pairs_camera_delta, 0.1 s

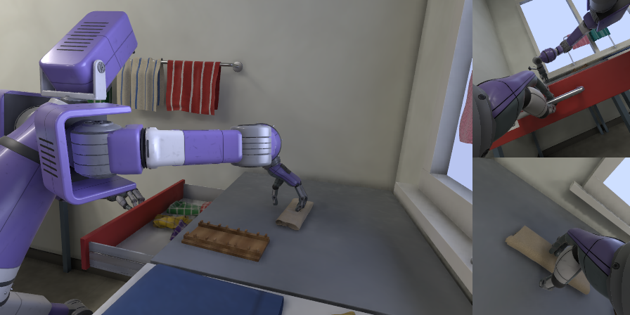R 168 151 1001, -5 97 24, 94 13 -32, 61, tips 15 9 125, 21 84 126, 5 86 125, -12 84 122. L -373 203 1134, 60 74 -31, -66 67 32, 0, tips 14 -45 123, 22 -55 125, 4 -51 123, -12 -48 120. Base. Camera 1157, 6 -98 -21

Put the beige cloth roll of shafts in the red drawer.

R: position x=-7 y=+2 z=+3 rotation rx=+0.1 ry=-0.2 rz=+0.4 grip=-2 thumb thumb_x=+0 thumb_y=+0 thumb_z=+0 index index_x=+0 index_y=+0 index_z=+0 middle middle_x=-1 middle_y=-3 middle_z=+1 ring ring_x=+0 ring_y=+0 ring_z=+0 | L: position x=-1 y=-2 z=+0 rotation rx=+0.1 ry=+0.1 rz=+0.0 thumb thumb_x=+1 thumb_y=-15 thumb_z=-7 index index_x=-1 index_y=+9 index_z=-3 middle middle_x=+1 middle_y=+2 middle_z=+0 ring ring_x=+0 ring_y=+0 ring_z=+0 | base forward=+0 left=+0 turn_left=+0.0
